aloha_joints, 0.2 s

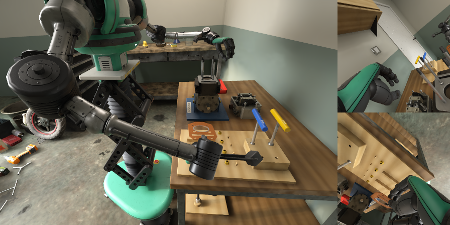R joints 5 61 -23 76 116 -76 72, 371 -320 885, 2 100 -6, 0 -6 -100, 0, tips 15 39 124, 23 51 125, 6 50 124, -10 41 60, -21 40 54. L joints 33 56 -37 96 121 -37 -66, 533 163 1043, 33 -49 -81, -41 70 -59, 16, tips 15 -32 125, 24 -63 126, 6 -63 125, -10 -40 66, -21 -39 59. Torso joints 363. Base. Camera 313 -736 1242, -11 85 -51, 99 9 -6
[0.568, 0.978, -0.654, 1.668, 2.109, -0.653, -1.151, 0.17, 0.015, -0.032, 0.125, 0.024, -0.063, 0.126, 0.006, -0.063, 0.125, -0.010, -0.040, 0.066, -0.021, -0.039, 0.059, 0.094, 1.071, -0.399, 1.330, 2.031, -1.327, 1.255, 0.00, 0.015, 0.039, 0.124, 0.023, 0.051, 0.125, 0.006, 0.050, 0.124, -0.010, 0.041, 0.060, -0.021, 0.040, 0.054, 0.363, 0.000, 0.000, 0.000]

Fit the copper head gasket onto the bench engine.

[0.568, 0.978, -0.653, 1.669, 2.109, -0.653, -1.151, 0.17, 0.015, -0.032, 0.125, 0.024, -0.063, 0.125, 0.006, -0.063, 0.125, -0.010, -0.040, 0.066, -0.021, -0.039, 0.059, 0.096, 1.050, -0.371, 1.281, 2.105, -1.400, 1.214, 0.00, 0.017, 0.060, 0.115, 0.021, 0.041, 0.121, 0.005, 0.044, 0.121, -0.010, 0.042, 0.059, -0.021, 0.041, 0.053, 0.363, 0.000, 0.000, 0.000]
